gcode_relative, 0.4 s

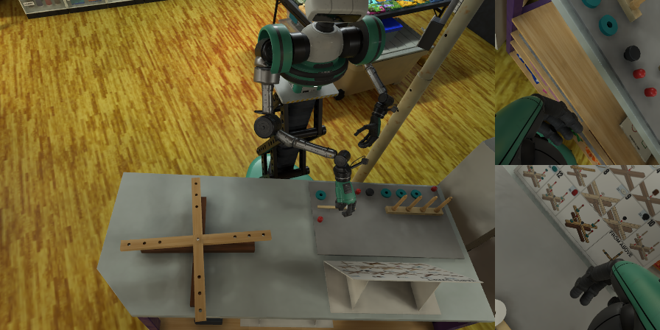R 543 -30 941, 0 -1 -100, 100 2 0, 49, tips 15 15 124, 23 79 126, 6 78 125, -10 41 66, -22 39 60. L 238 217 946, 12 -90 -41, -59 -40 70, 52, tips 15 -13 124, 21 -80 125, 4 -81 125, -12 -80 121, -27 -83 110. Base. Camera 1024 -677 2077, -55 23 -80, 29 95 8

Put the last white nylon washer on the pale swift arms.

T1 G91 G1 X-16.6 Y62.6 Z-11.9 A0.2 B0.4 C10.9 S48.7
